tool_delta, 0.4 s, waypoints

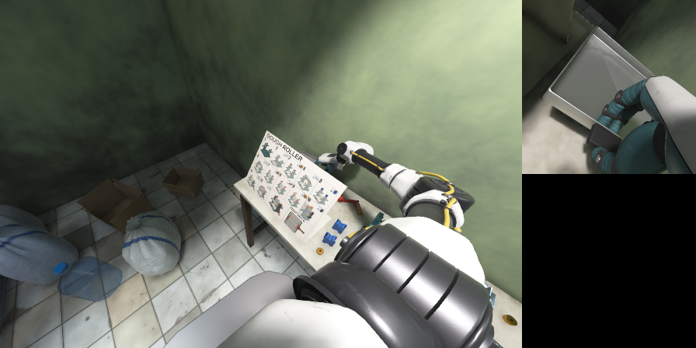R 294 633 590, -2 100 2, -66 -3 75, 22, tips 15 29 124, 24 65 125, 6 65 125, -10 42 56, -22 42 51. Base. Head -34 47. Camera 720, 0 73 68, 100 0 0

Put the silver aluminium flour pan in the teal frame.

R514583380493499503485t503529488i498484494m499485493r500500500l501499500 B500500500 E501500
